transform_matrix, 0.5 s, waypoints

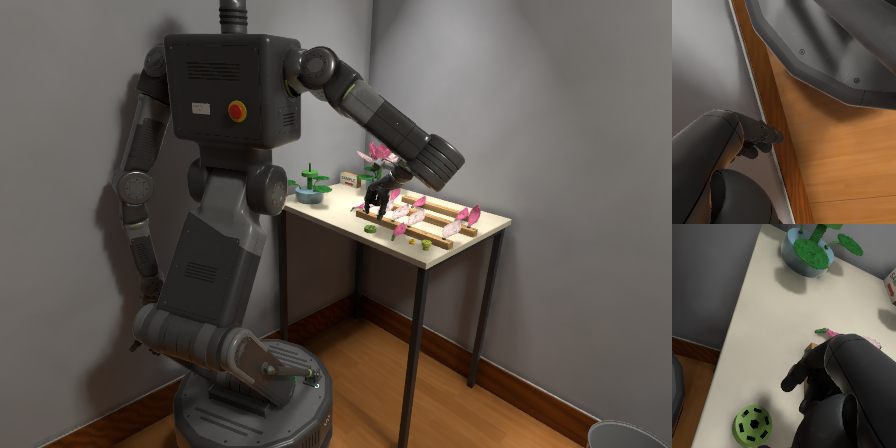R 271 -293 820, -13 11 -98, 63 77 0, 34, tips 15 13 124, 15 80 125, 6 44 74, -10 40 66, -21 39 59. L -154 288 416, -67 10 -73, -74 -3 67, 96, tips 15 12 123, 21 -106 124, 4 -106 125, -13 -107 122, -28 -104 102. Base. Camera -910 -615 1256, 87 33 -36, 37 -93 3
right matrix: -0.763 0.633 -0.134 0.271 0.623 0.774 0.113 -0.293 0.175 0.003 -0.984 0.820; gripper: 0.034; thumb: 0.015 0.013 0.124; index: 0.015 0.080 0.125; middle: 0.006 0.044 0.074; ring: -0.010 0.040 0.066; little: -0.021 0.039 0.059
left matrix: -0.043 -0.740 -0.671 -0.154 -0.995 -0.031 0.099 0.288 -0.094 0.672 -0.735 0.416; gripper: 0.096; thumb: 0.015 0.012 0.123; index: 0.021 -0.106 0.124; middle: 0.004 -0.106 0.125; ring: -0.013 -0.107 0.122; little: -0.028 -0.104 0.102
base: 0.000 0.000 0.000

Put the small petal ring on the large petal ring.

right matrix: -0.752 0.646 -0.132 0.266 0.635 0.764 0.117 -0.288 0.176 0.004 -0.984 0.776; thumb: 0.015 0.014 0.124; middle: 0.006 0.044 0.075; ring: -0.009 0.040 0.066; little: -0.021 0.039 0.058
left matrix: -0.043 -0.740 -0.671 -0.154 -0.995 -0.031 0.098 0.288 -0.094 0.672 -0.735 0.415
